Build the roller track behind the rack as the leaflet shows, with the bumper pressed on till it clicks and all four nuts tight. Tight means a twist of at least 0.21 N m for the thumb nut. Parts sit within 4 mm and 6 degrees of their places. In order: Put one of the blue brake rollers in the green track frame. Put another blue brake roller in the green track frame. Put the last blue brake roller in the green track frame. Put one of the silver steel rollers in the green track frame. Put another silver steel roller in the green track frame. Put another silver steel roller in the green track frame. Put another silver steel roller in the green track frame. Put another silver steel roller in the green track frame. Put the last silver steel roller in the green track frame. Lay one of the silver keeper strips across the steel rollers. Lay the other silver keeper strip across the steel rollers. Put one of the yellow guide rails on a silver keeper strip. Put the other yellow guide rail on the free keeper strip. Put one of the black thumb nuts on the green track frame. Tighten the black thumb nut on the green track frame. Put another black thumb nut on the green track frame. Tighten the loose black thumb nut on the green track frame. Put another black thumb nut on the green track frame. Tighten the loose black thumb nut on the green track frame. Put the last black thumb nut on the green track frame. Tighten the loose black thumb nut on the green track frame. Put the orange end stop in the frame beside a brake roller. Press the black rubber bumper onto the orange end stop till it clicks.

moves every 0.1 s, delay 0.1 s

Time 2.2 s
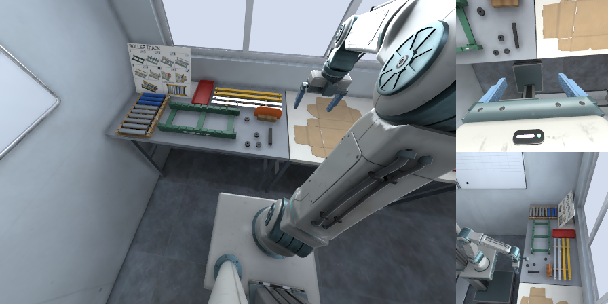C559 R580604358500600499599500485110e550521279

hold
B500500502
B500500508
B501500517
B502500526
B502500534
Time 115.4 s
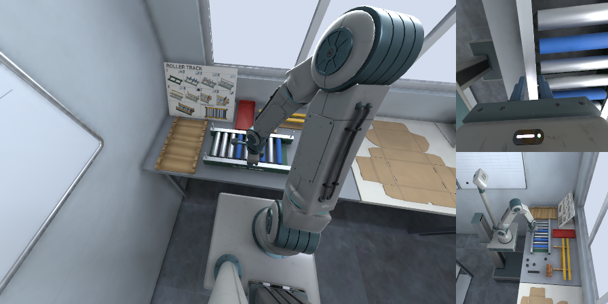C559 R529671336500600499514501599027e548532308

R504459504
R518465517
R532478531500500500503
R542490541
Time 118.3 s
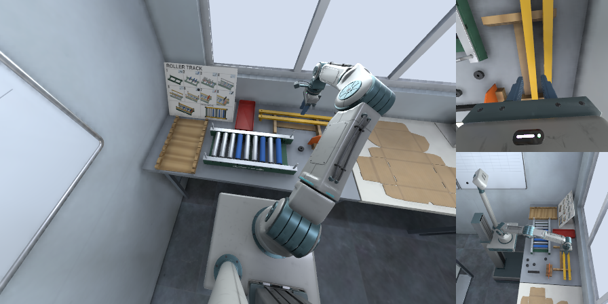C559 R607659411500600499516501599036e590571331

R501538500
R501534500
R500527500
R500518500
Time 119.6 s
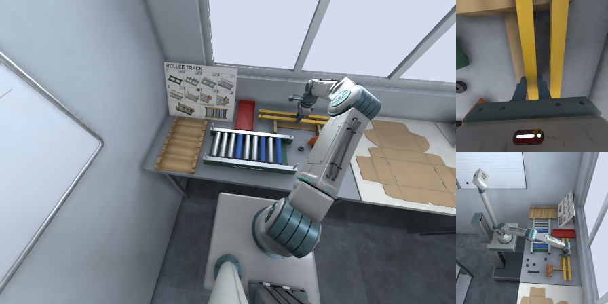C559 R607679411500600499515501599021e591580335

R500465500
R499452500
R497442499
R492440497
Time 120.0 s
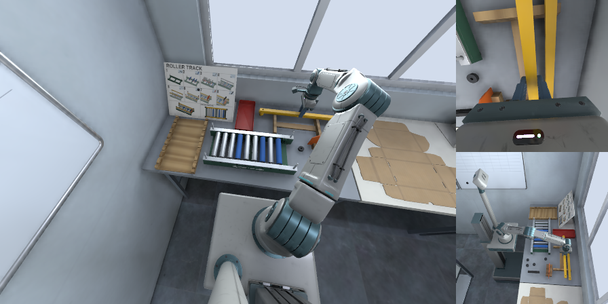C559 R607666411500600499516501599021e590574332

R477450492
R460463486500500500500
R447480482e482465482
R442492480
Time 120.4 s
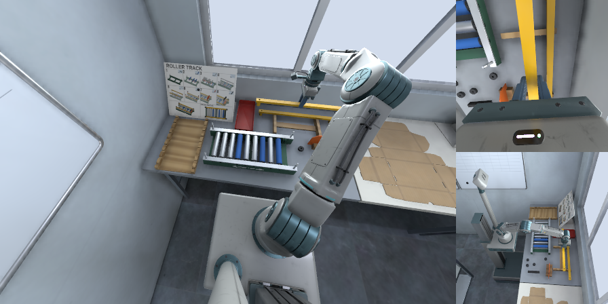C559 R595644407500600500516500599021e584559326

R441499479
R439499479
R439499478500499500500
R440500479
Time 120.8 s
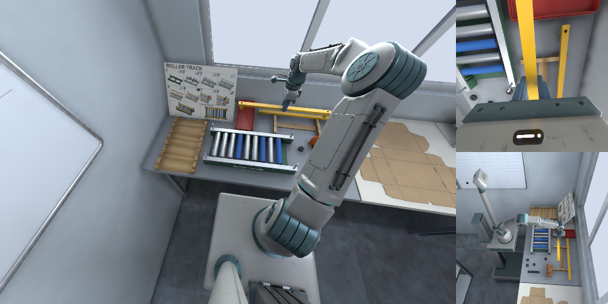C559 R570643399500600500516500599021e575548320

R441500480
R443499480
R450499482
R459500485
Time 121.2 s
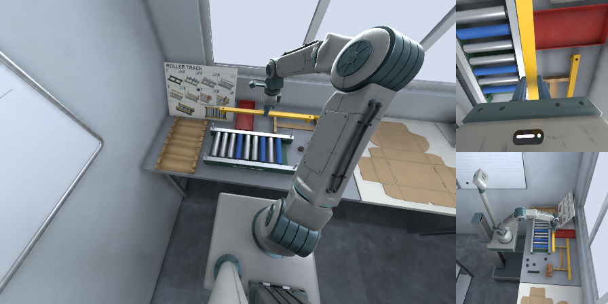C559 R546643391501600500515500599021e565541317

R471504490
R481508493
R491511497
R497513499
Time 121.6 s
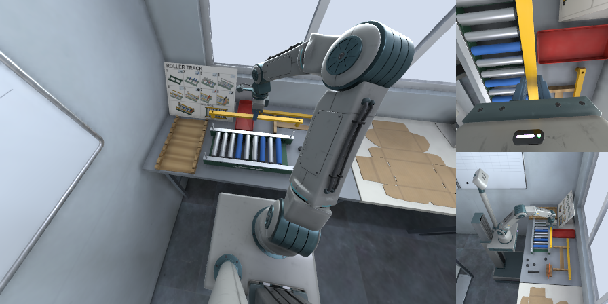C559 R535645387501600500515500599021e559539317

R500511500
R500507500
R500504500
R500504500
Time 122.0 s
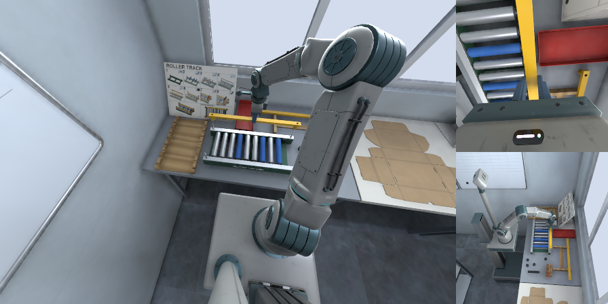C559 R535650387500600499515501599021e559541319

hold
hold
hold
R500500496500499500500
R500501493
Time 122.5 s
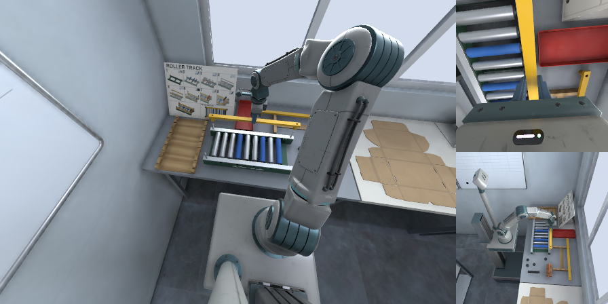C559 R535651387500600499515501599021e559541319

R499501492
R499500494
hold
hold
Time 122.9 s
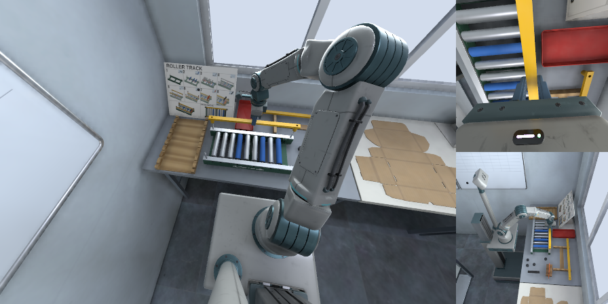C559 R534651384500600499514501599021e558540318

hold
R500502500
R500504499
R500506499
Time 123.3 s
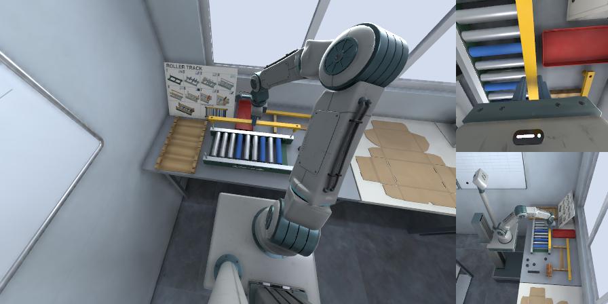C559 R534652384500600499514501599021e558540318

R500505500
R500505500
R500504500
R501503500
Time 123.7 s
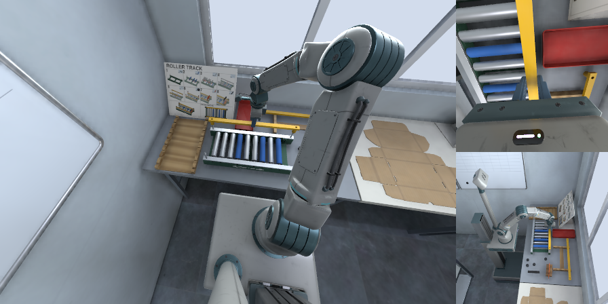C559 R534654384500600499514501599021e558541319

hold
hold
R500499500
R500500500
R500504500
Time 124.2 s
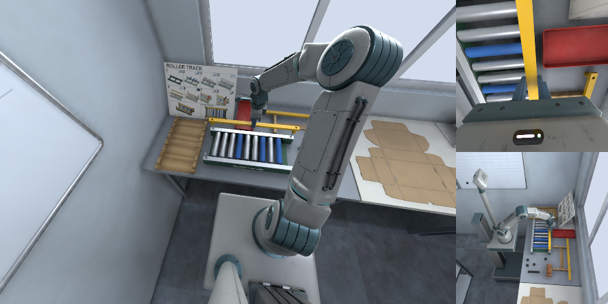C559 R534655384500600499514501599021e559541320

R500510500
R500514500
R500515500
R500513500
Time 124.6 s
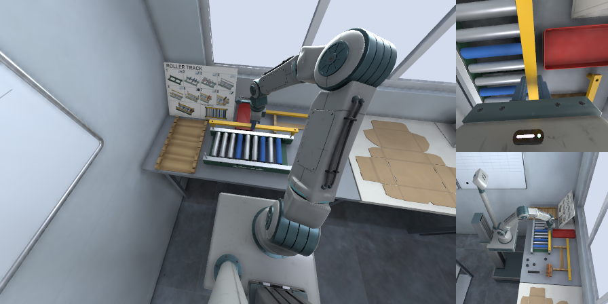C559 R534659384500600499514501599021e559543322

R500511500
R500509500
R500508500
R500507500
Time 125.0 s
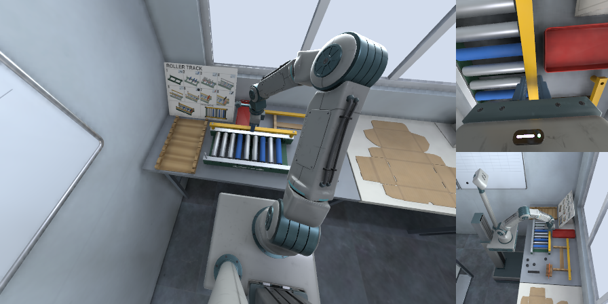C559 R534664384500600499514501599021e558545324

R500506501
hold
hold
R500500501
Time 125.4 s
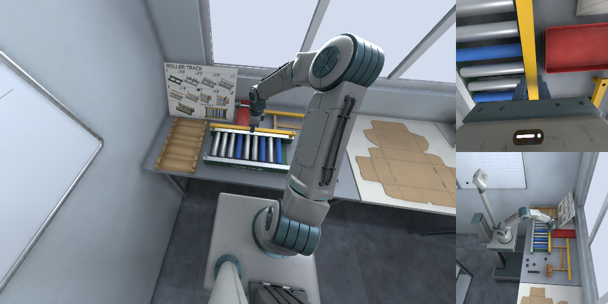C559 R534665384500600499514501599021e558546326

hold
hold
hold
R500500500
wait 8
R500500500500500500515
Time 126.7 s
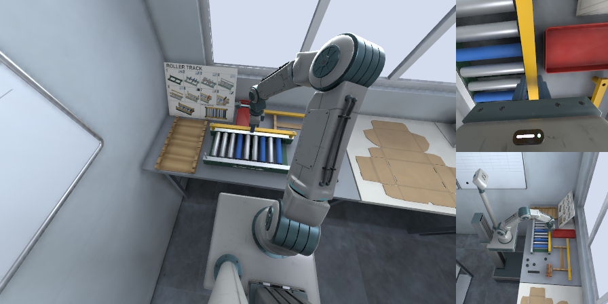C559 R534665384500600499514501599021e558546325

R500500500500500500511
hold
hold
R500497500
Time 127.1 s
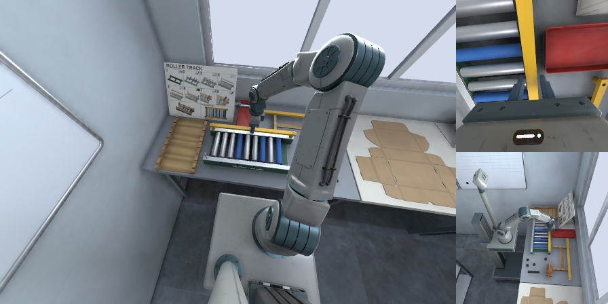C559 R534665384500600499514501599032e558546325

R500491500
R503482502
R510473505
R522473511
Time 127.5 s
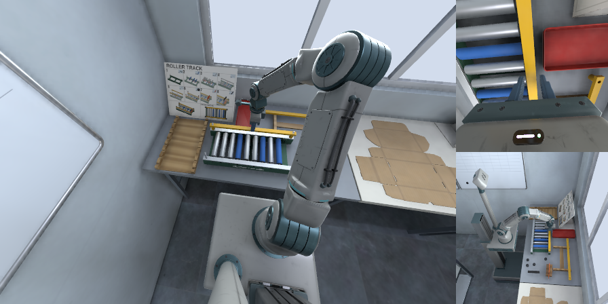C559 R535660384500600499514501599032e559544323

R538484520
R549496527
R554501529
R554500529
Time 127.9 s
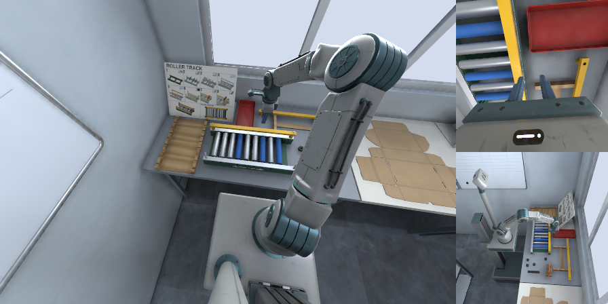C559 R549654392500600499514501599032e565545322

R554500529500501500500
R555500529500501500503
R555500529
R554500529
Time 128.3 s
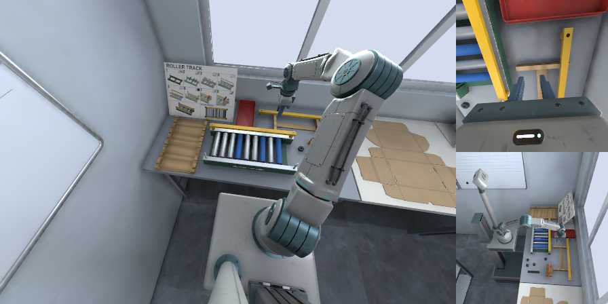C559 R574654405500600499515501599032e575554326

R553500529
R551501527
R547500525501501499500
R541501522
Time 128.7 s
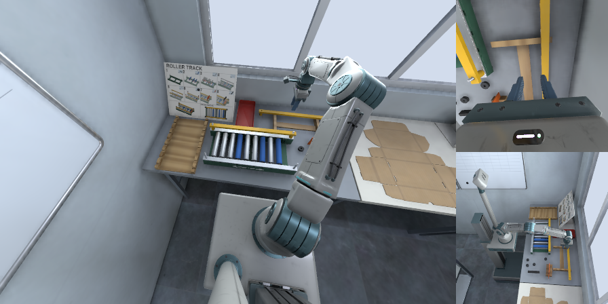C559 R596655416499600499515502599035e583568333

R533502518
R523505512
R512507507
R504507503
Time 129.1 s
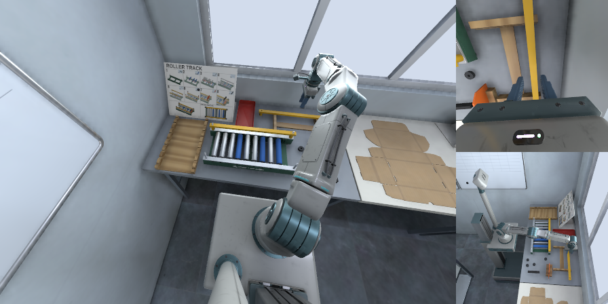C559 R608656423500600499516501599035e585582339

R501505501
hold
hold
hold
R500509500
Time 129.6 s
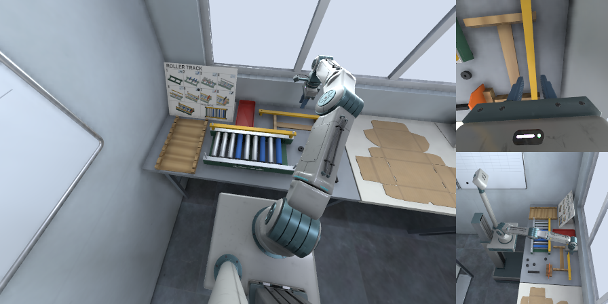C559 R609658423500600499516501599035e585584340

R500520500
R501533500
R501538500500501501500
R501535499
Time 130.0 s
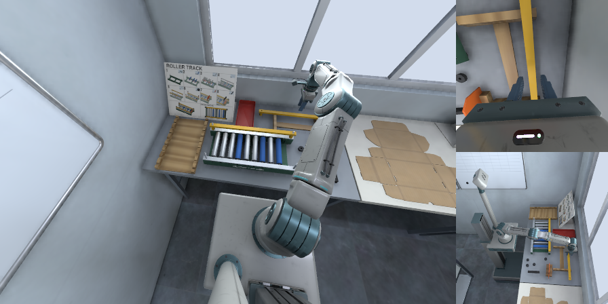C559 R609665423500600499516501599035e586587341

R501527499500500500500
R500518500
R499513501
R500507501
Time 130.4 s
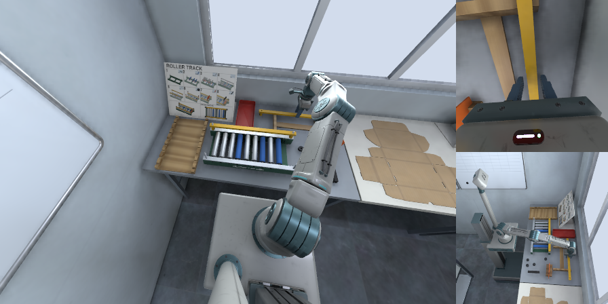C559 R609677423500600499516501599035e587594342

R500503499500500500465
hold
hold
hold
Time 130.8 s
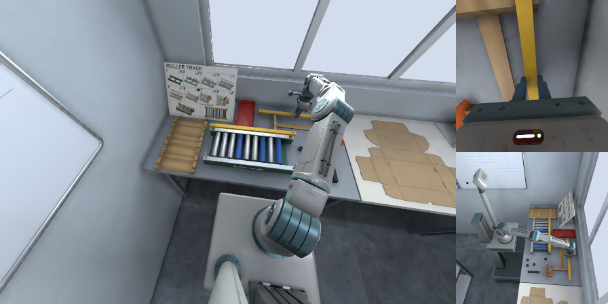C559 R609679423500600499516501599021e587595342

R500498500
R500491500
R500480500
R500464500
R500451500
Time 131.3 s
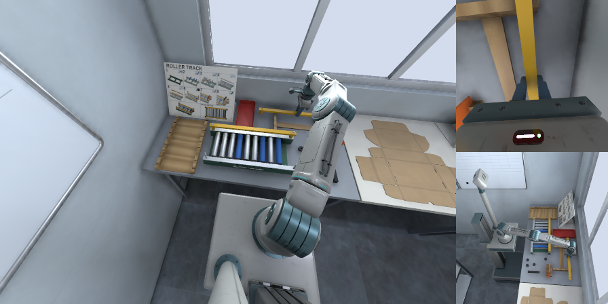C559 R609676423500600499516501599021e587593342

R498442498
R494441494
R483449482e500453479
R471462469
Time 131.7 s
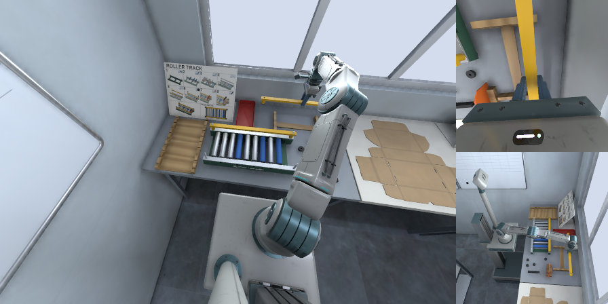C559 R608654422500600499516501599021e585581339

R461479460
R457492455
R456500454
R456499453
